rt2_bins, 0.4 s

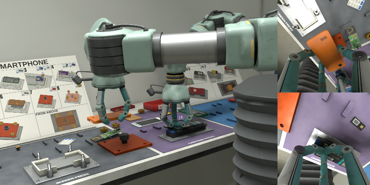R 445 -72 33, 1 0 -100, -45 -89 -1, 0, tips 0 -5 131, 5 3 132, -5 4 131. L 561 130 111, 0 0 -100, 89 -45 0, 55, tips 0 47 148, 23 -20 146, -21 -20 147. Base. Camera -11 897 379, 51 -83 -20, -86 -51 -5

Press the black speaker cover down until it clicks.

0 128 128 133 128 128 128 208 128 128 128 128 128 128 128 128 128 129 128 128 128 128 128 182 128 128 128 128 128 128 128 128 128 128 128 128
